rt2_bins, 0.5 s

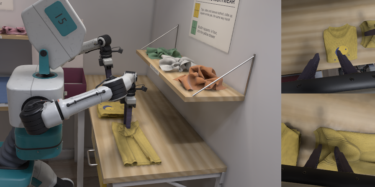R 468 85 819, 0 -5 -100, 0 -100 5, 43. L 407 328 957, 17 0 -99, 0 -100 0, 60. Base. Camera 143 -1171 1504, 27 89 -36, 96 -26 9

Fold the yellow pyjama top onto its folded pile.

0 128 128 125 128 128 128 170 128 128 128 128 128 128 135 128 128 128
